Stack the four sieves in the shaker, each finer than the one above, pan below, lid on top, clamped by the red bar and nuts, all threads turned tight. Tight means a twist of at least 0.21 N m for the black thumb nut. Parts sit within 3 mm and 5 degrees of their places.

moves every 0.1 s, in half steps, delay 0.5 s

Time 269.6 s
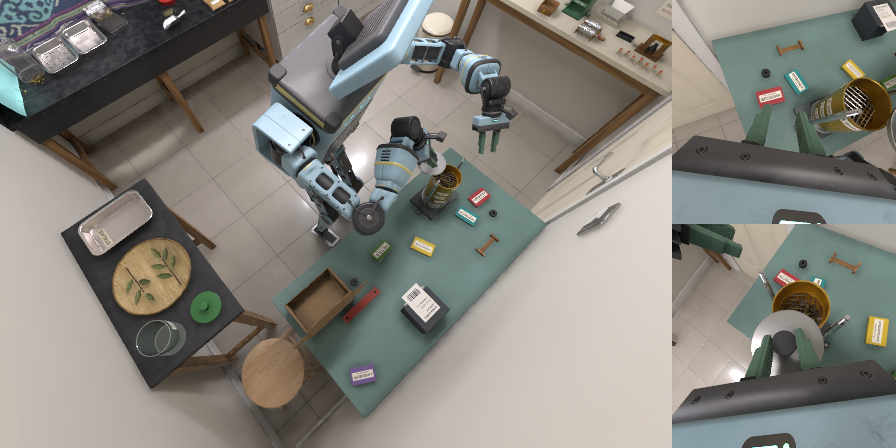C568 R586734403563578496493500400031e519711338 L635738414509577437401500486035e609719519

hold
hold
R500500500
R503500498
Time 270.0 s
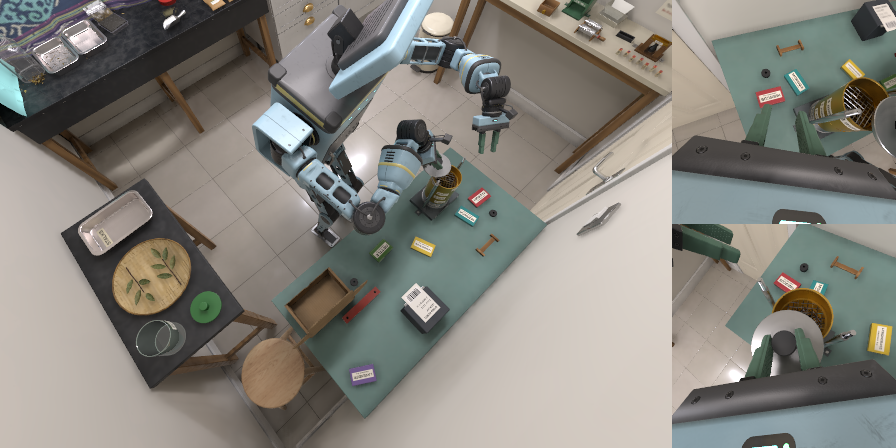C568 R589736402563578496494500400031e519711338 L635738414509577437401500486035e609719519

R517502486
R533502473
R543504467
R543506467
R532514476
R518520488
R507522496
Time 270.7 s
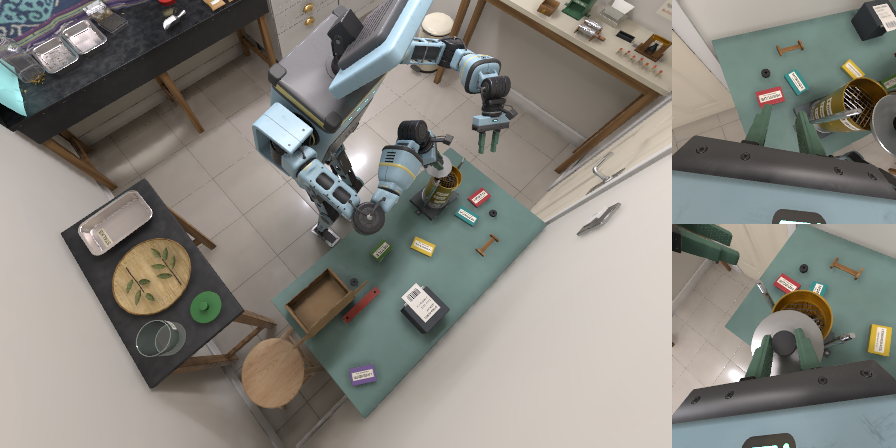C568 R591736401563578496494500400031e519712338 L635738414509577437401500486035e609719519

R502518499
R500510500
hold
R498500501
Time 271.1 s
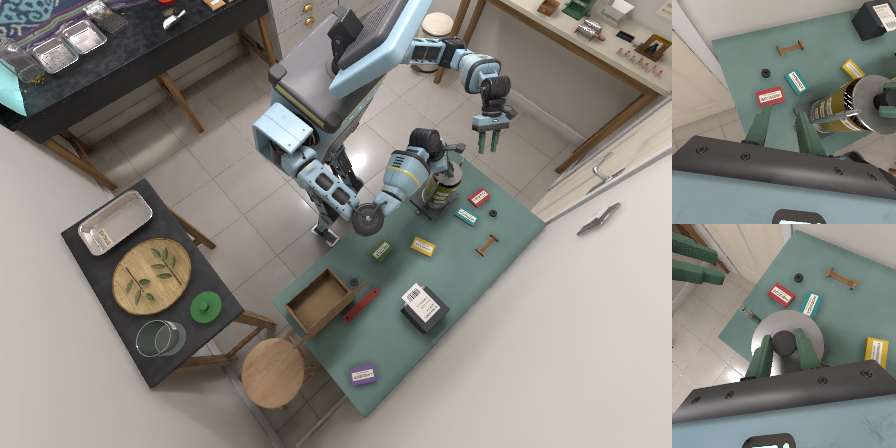C568 R600738394562578496494500400031e518712337 L635738414509577437401500486035e609719519

hold
hold
hold
hold
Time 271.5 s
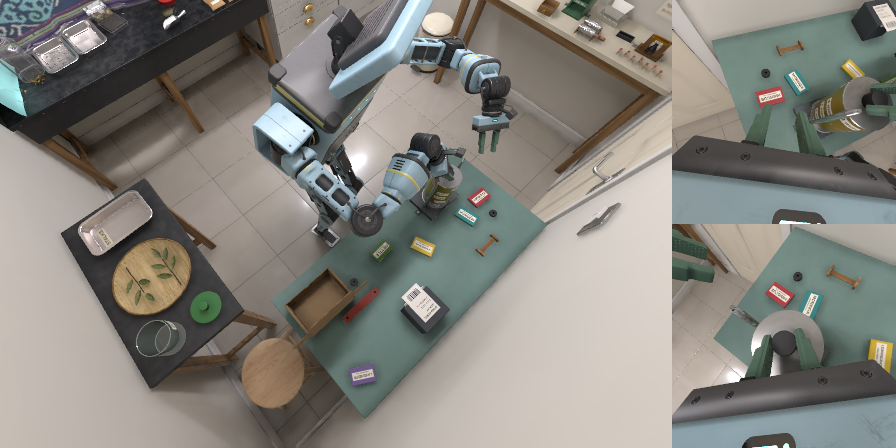C568 R601741393563578496494500400031e518714337 L635738414509577437401500486035e609719519

R499500498500500500525
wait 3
R498496501 L503498498500502500504
R484472501 L515492483498512501500
R469446497500500500489 L525486466497524499507
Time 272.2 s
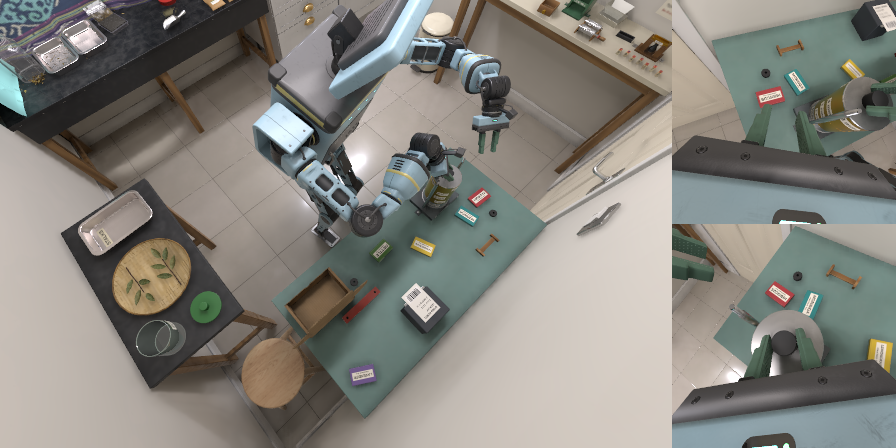C568 R600742393563578496494499400040e518714337 L635738414509577437401500486035e609719519

R457432479500498500500 L531482457497530499500
R449434460500494500481 L531482457497530499504
R441456438502492499500e435476440 L533482459497530499500
R439482423502490499500 L530484463497528499500
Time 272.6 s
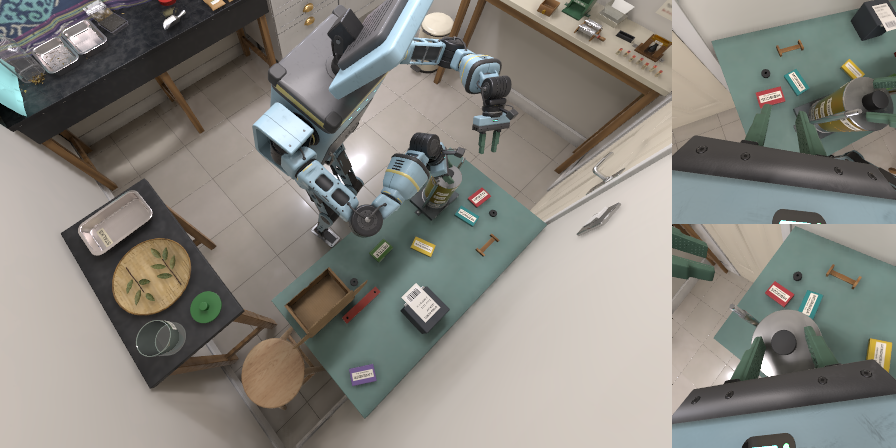C568 R600741393563578496494500400056e518714337 L635738413508577436401500487039e609719519

R440506418500490500500 L518490476
R441520417500490500500 L504498492500504500500
R441528419502490499500 L501500502
R441532419500490500497
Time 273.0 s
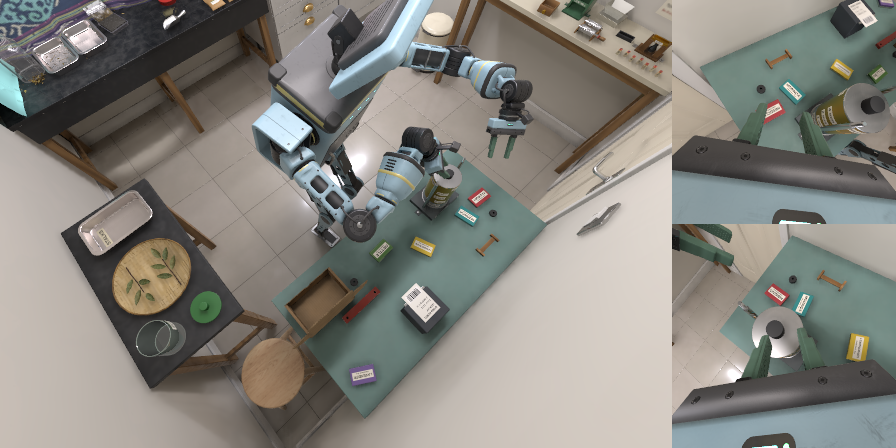C568 R590727388563577498497500400037e513708331 L642734404494575434400500509046e613718507

R441532419500490500500
R444532420500490500500
R449528428500492500500e396492488
R459522443502494499500
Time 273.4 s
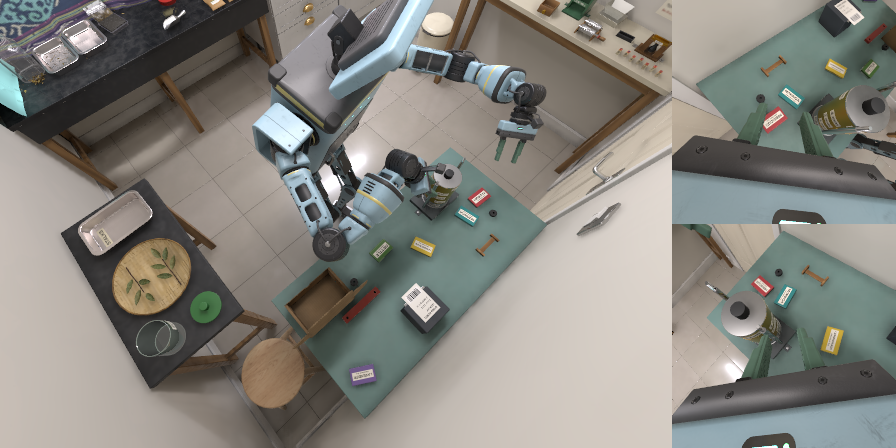C568 R576728369564577503504500400037e492709317 L645732400487575435402500520046e614717498

R477514470500496500500
R493506490
hold
hold
